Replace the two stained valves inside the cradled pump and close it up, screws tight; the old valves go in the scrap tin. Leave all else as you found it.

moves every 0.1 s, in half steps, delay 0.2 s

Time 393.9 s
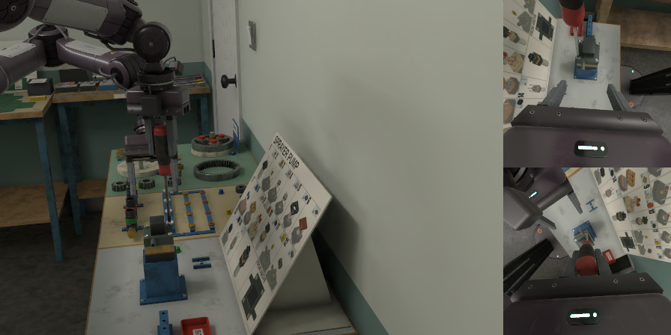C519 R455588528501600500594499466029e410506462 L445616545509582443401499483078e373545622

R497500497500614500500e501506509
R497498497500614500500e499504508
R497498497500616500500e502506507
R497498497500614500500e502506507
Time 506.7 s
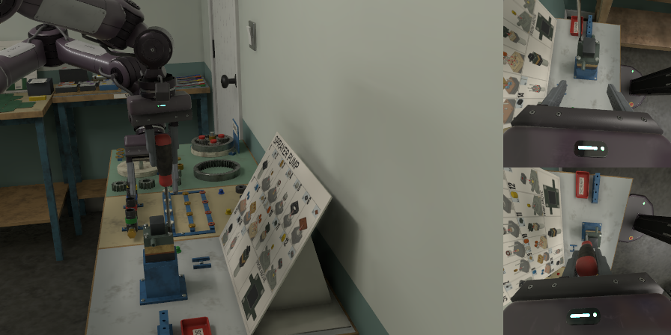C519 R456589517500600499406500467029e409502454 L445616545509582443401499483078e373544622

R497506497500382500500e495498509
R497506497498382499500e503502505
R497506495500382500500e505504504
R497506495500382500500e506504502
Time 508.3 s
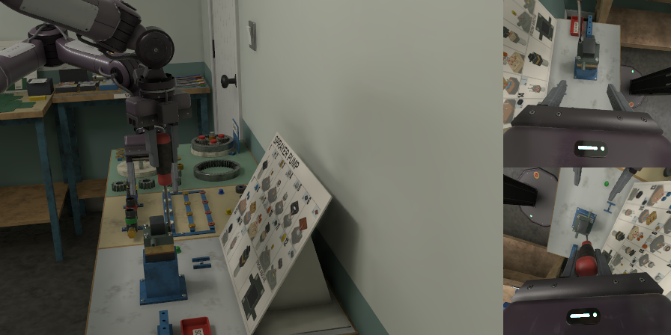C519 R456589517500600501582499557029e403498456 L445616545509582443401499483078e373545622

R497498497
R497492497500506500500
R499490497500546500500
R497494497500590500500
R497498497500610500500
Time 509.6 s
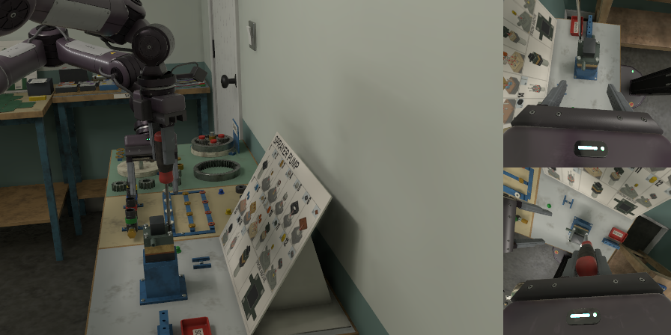C519 R456588517500600499554499416029e414507452 L445616545509582443401499483078e373545622

R496498499500616500500e502504507
R496498499500614500500e499502508
R497498497500614500500e500502506
R497498497500614500500e501504504
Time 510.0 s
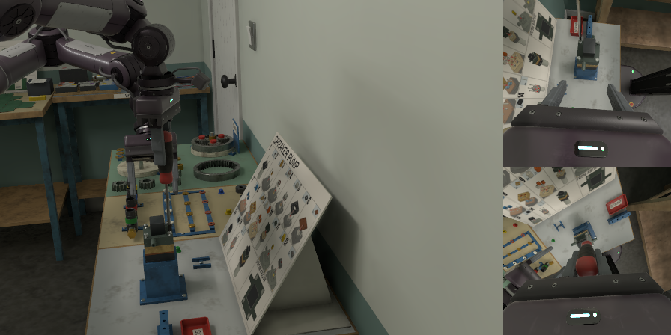C519 R456588516500600499470499405029e415508452 L445616545509582443401499483078e373544622

R497500497500616500500e501504504
R499498497501616498500e503504505
R499498497501614498500e503502503
R497498497500614500500e501502504
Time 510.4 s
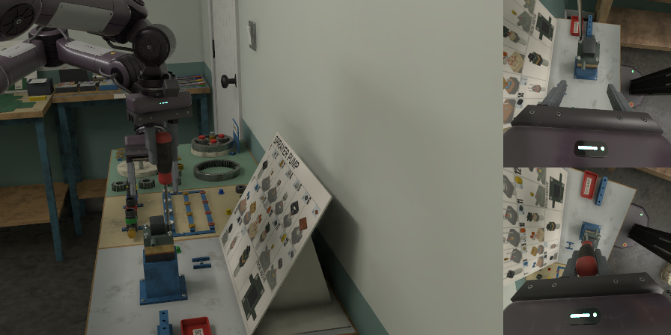C519 R456588516499600499413499451029e415508452 L445616545509582443401499483078e373545622

R497500497500616500500e503506503
R497498497500616500500e506508502
R499500497500606500500
R499506497500566500500
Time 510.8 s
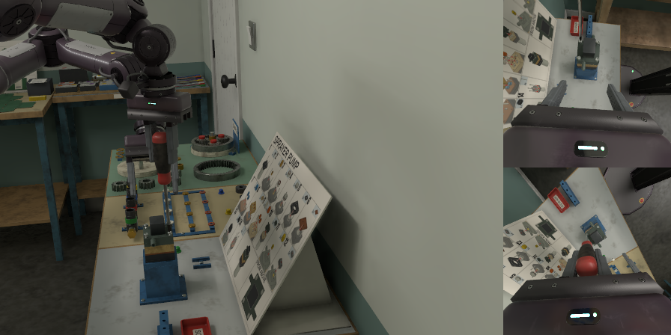C519 R456588516500600499407500536029e415508452 L445616545509582443401499483078e373545622

R497512497502516501500
R497508497500456500500
R497506497500408500500
R497506497500386500500
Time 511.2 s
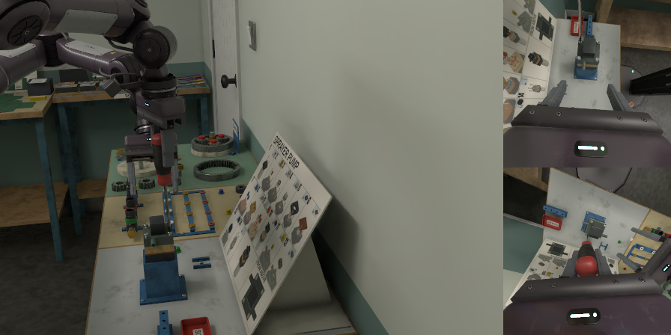C519 R456589517499600500444499583029e417510451 L445616545509582443401499483078e373545622

R497506497500382500500e474478515
R497506497498382499500
R497506497498382499500
R497506497498382499500
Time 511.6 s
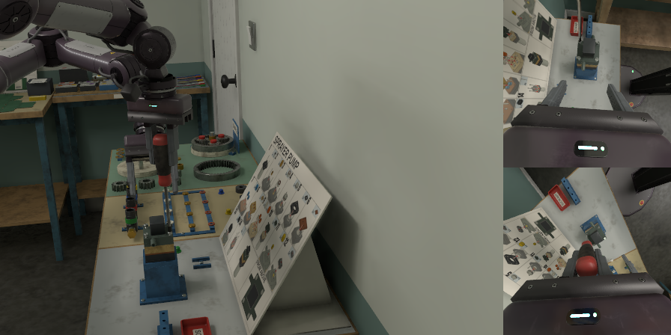C519 R456589516500600500405499531029e413506452 L445616545509582443401499483078e373545622

R497506497500382500500e474480517
R497506495499384502500
R497506497500382500500
R497506497498382499500e493498510
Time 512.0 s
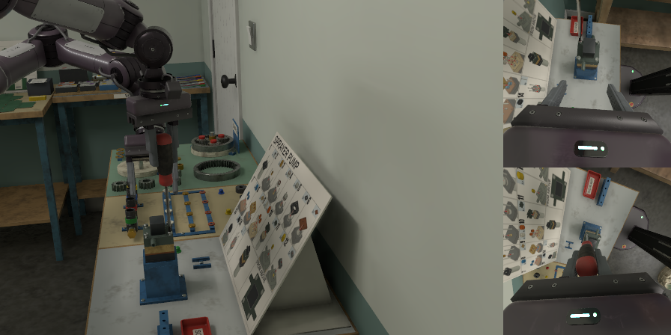C519 R456589517500600500421500438029e407501455 L445616545509582443401499483078e373545622

R497506497498382499500e503504505
R497506495499382502500e503504505
R497506495499382502500e503504503
R497506495500382500500e505504504
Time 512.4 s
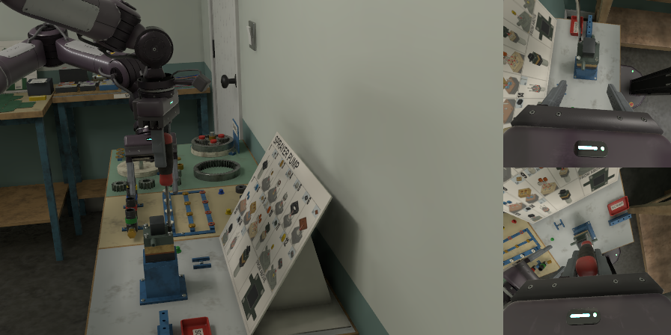C519 R456589517501600499486499401029e404499456 L445616545509582443401499483078e373545622

R497506495500382500500e503502505
R497506497498384499500e504504506
R497506497498382499500e504504506
R499506496500382500500e503504505
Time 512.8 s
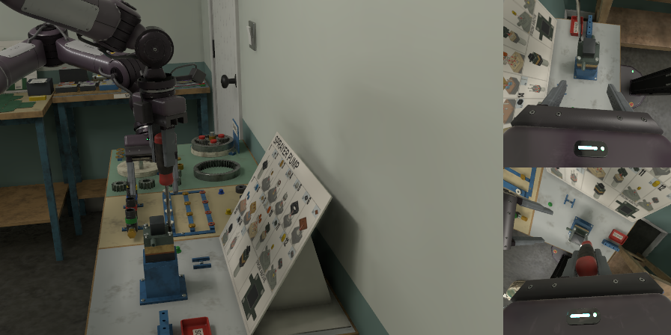C519 R456589517501600500574500433029e404499456 L445616545509582443401499483078e373545622

R499506496500384500500e503504505
R497506497500384500500e505506504
R497504497500390500500e505504504
R497498497500430500500
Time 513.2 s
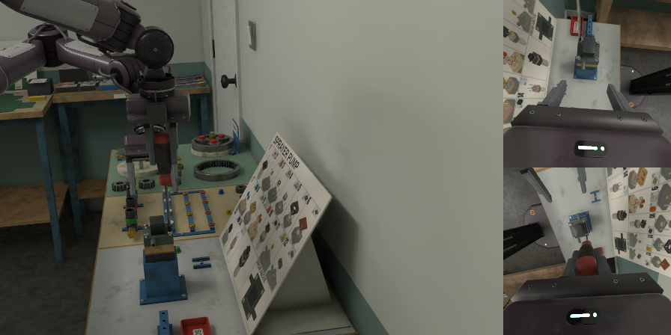C519 R456589517501600501600499503029e403499456 L445616545509582443401499483078e373545622

R497492497500482500500e506504502
R497490497500542500500e518512497
R499494496500590500500
R499498496500610500500
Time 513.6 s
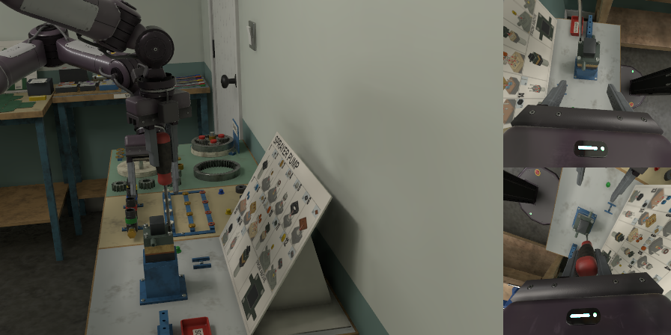C519 R456588517500600501580499560029e403499455 L445616545509582443401499483078e373545622

R497500497500614500500
R499498497501616498500
R497498497498616499500
R497498497500614500500e522520505
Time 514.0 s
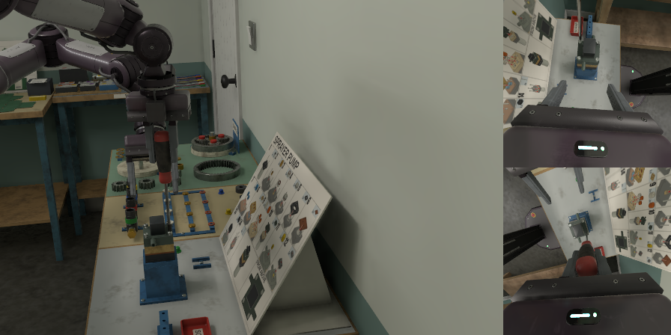C519 R456588516500600500599500488029e409503453 L445616545509582443401499483078e373545622

R496498499500614500500
R497498497501614498500e511512506
R497500497500614500500e502504507
R497498497500616500500e501504509
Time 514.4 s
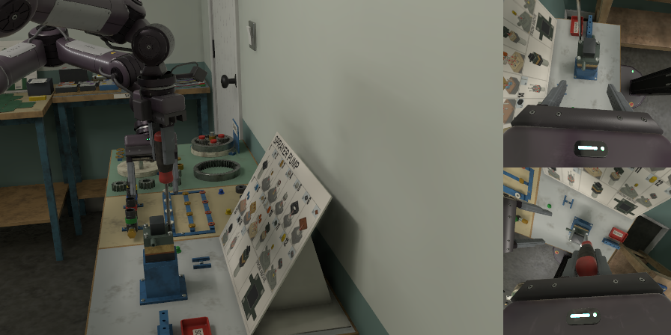C519 R456588516501600499554499416029e414507452 L445616545509582443401499483078e373544622

R496498499500616500500e499502508
R497500497501614498500e500502506
R497498497501614498500e503504505
R497498497500614500500e502504507
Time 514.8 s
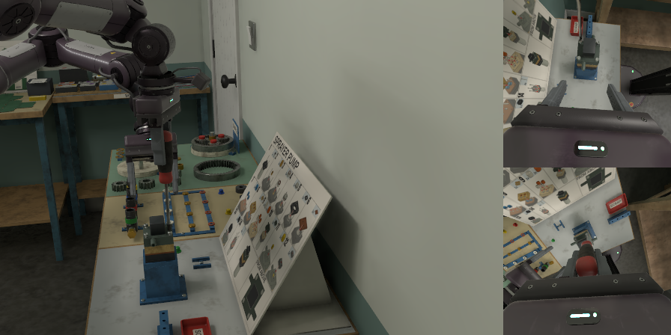C519 R456588516500600499481499402029e414507452 L445616545509582443401499483078e373545622

R499498497500616500500e502504507
R499500497500616500500e502504507
R497500497500616500500e501502504
R497498497500614500500e503504503
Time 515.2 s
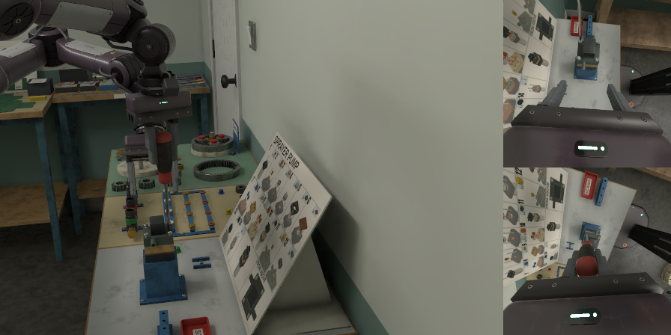C519 R456588516500600499408499461029e415508452 L445616545509582443401499483078e373545622

R497496497501614498500e504504501
R497498497501616498500e501502503
R499498497502608501500
R499498497502566501500e508510502
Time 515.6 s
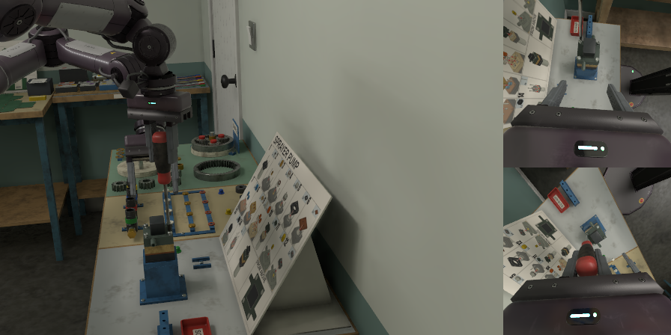C519 R456588516500600499411500545029e415508452 L445616545509582443401499483078e373544622

R499500497500522500500
hold
R496498499500500500500
hold
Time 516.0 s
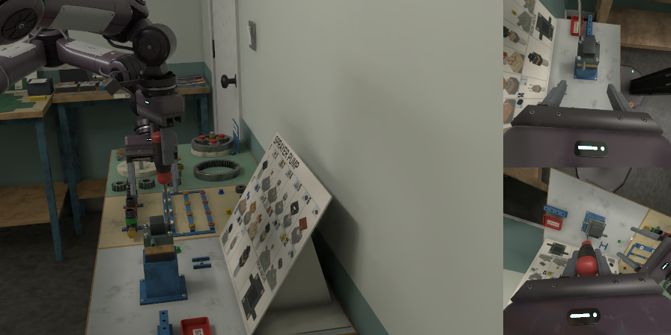C519 R456588516499600500445500584029e416509451 L445616545509582443401499483078e373545622

R497506497
R497512497500492500500
R497510497500450500500
R497506497500406500500
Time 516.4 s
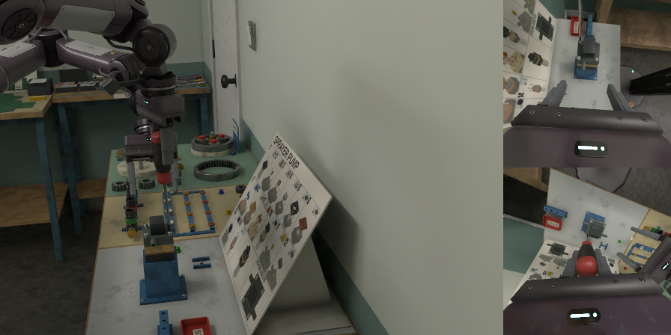C519 R456588516499600500445500584029e416509452 L445616545509582443401499483078e373545622

R497506497500386500500e479480514
R497506497500382500500
R497506497500380500500
R497506497498380499500e473480519
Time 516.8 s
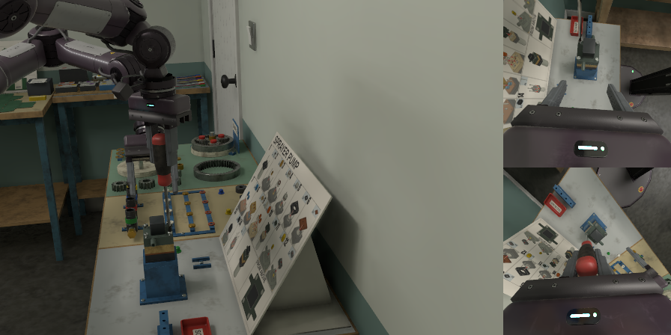C519 R456589516500600500408500540029e413506452 L445616545509582443401499483078e373545622

R497506497498380499500
R497506497499380502500
R497506495499380502500
R497506495500380500500e488496511
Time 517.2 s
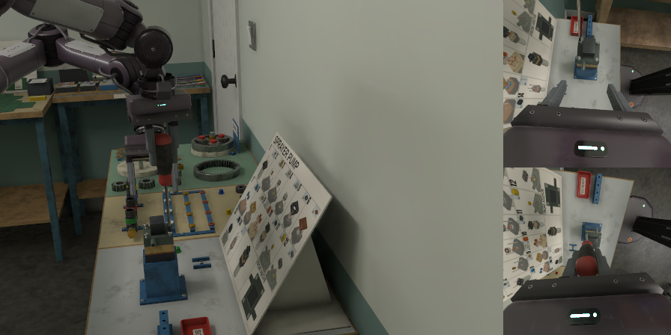C519 R456589517500600499407500464029e407501455 L445616545509582443401499483078e373544622

R497506497500380500500e500502506
R497506497498380499500e504504508
R497506495500380500500e504504506
R497506495499380502500e503504503
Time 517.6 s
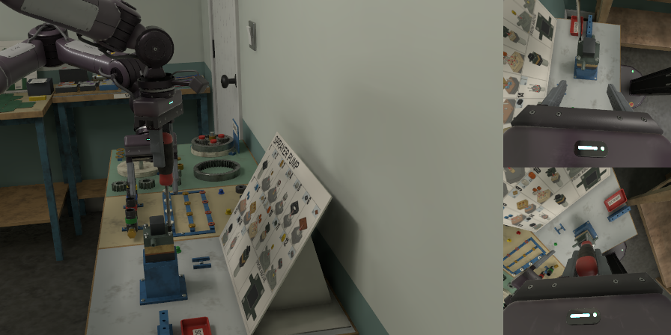C519 R456589517501600500481500402029e403499456 L445616545509582443401499483078e373545622

R497506495500380500500e505506504
R497506497498380499500e505504504
R497506497498380499500e503502505
R497506495500380500500e504504506
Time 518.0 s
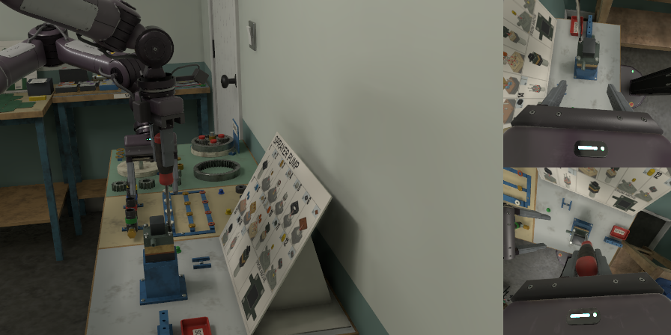C519 R456589517501600500565499424029e403499456 L445616545509582443401499483078e373545622

R499506496499380502500e505504504
R499506496500382500500e502504507
R497506497500382500500e500502506
R497506497498380499500e504504506
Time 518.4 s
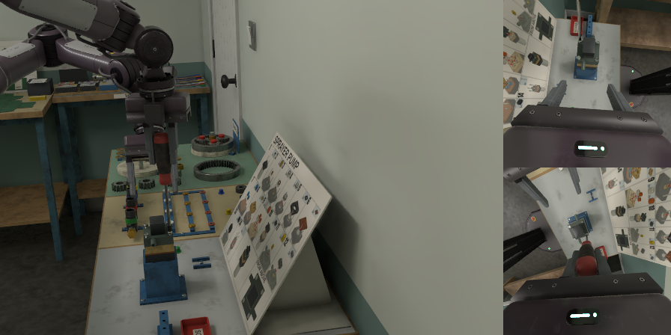C519 R456589517501600500600499504029e403498456 L445616545509582443401499483078e373545622

R497506497498380499500e504504508
R497504497500388500500
R497494495500430500500
R497482495500474500500
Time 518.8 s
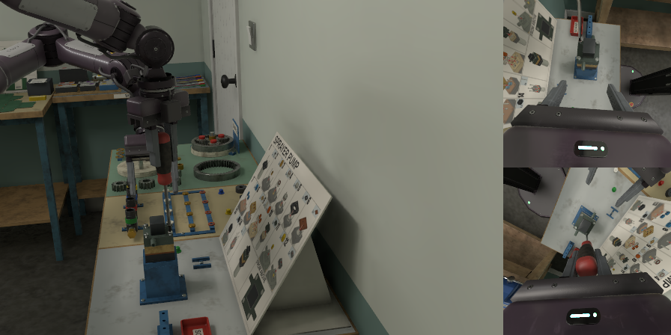C519 R456589517500600500560499580029e402498456 L445616545509582443401499483078e373544622

R499462497
R497452497
R495466496
R497486497
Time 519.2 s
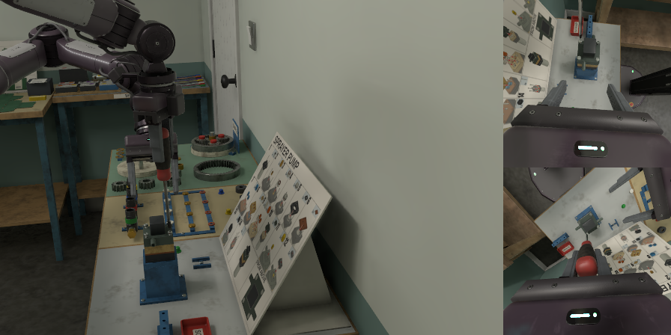C519 R456586516500600500532500595029e399496457 L445616545509582443401499483078e373545622

hold
hold
hold
hold
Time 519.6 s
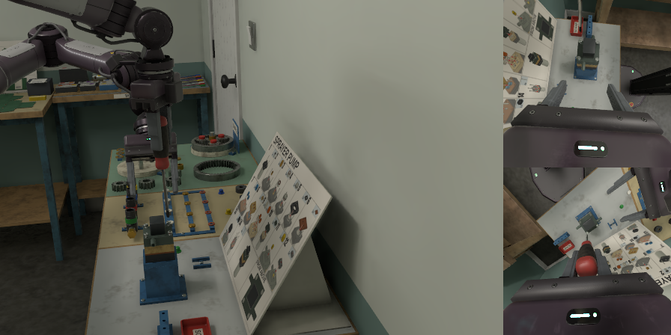C519 R456581516500600501532499595029e397495457 L445616545509582443401499483078e373545622

R500494481501516498500 L502506473516500501500
R501490463503534499500 L508514450534498505500
R504490447505548497500e522504450 L512516430548498509500e616458422
R507492439503556497500e534512440 L514518423554500509500e631464393
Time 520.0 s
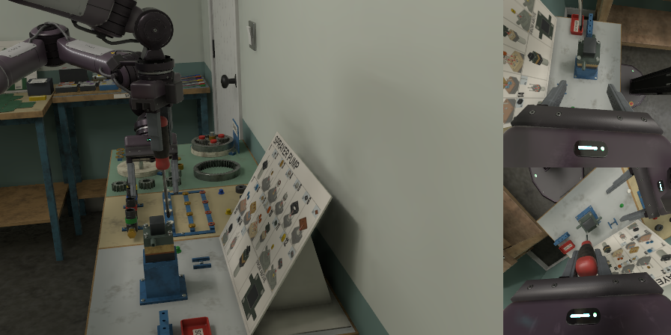C519 R456580516501600500537499593029e397495456 L445617544509584447401499483078e376543620

R507492433503562497500e532514439 L512522422554502509500
R506490428503570497500e526518431 L510532430550500508500
R502490423504576495500e519520426 L504538447539500504500
R503490419506580496500 L498540472520500502500
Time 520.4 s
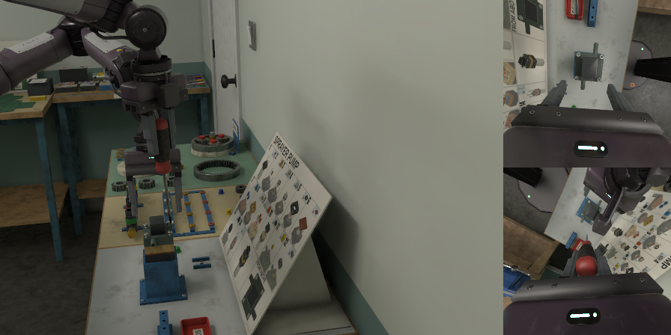C519 R458579503504600503571496570029e402496442 L449621528502598482402499483078e403534598

R504490422506580496500 L496532492
R506490424505580497500 L497518503
R507490425507580498500
R509490421509580497500e485512443
